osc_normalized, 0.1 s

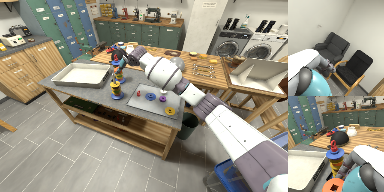R 857 153 276, 7 64 -77, 100 -10 0, 33, tips 22 21 154, 22 93 155, 9 55 79. L 498 491 620, 70 49 -52, 58 -82 0, 119, tips 21 14 152, 30 -130 154, 6 -130 154. Base. Head -2 45. Camera 159 -4 688, 71 -3 -70, -4 -100 0

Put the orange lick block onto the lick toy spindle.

[0.008, 0.080, 0.002, 0.000, 0.000, 0.000, 0.70, 0.000, 0.000, 0.000, 0.000, 0.000, 0.000, 0.000, 0.000, 0.000, 0.000, 0.000, 0.000, 0.000, 0.000, 0.000, -1.00, 0.000, 0.000, 0.000, 0.000, 0.000, 0.000, 0.000, 0.000, 0.000, 0.000, 0.000, 0.000, 0.000, 0.000]
